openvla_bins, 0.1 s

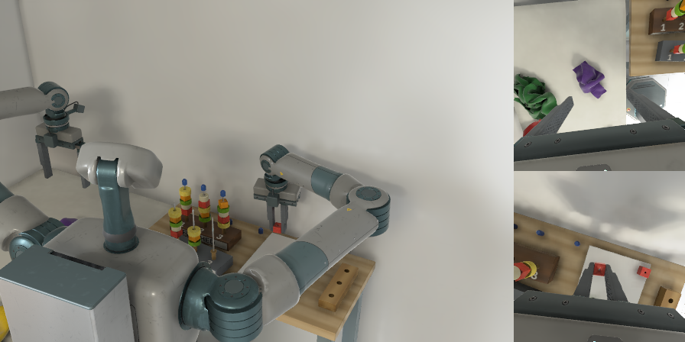R 65 170 1773, 5 78 63, 95 16 -28, 25. L -563 21 1719, -1 87 49, 92 20 -35, 128. Base. Camera 1090, 1 -87 -49

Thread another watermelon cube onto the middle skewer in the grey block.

112 121 120 129 133 130 47 128 128 128 128 128 128 255 128 128 128
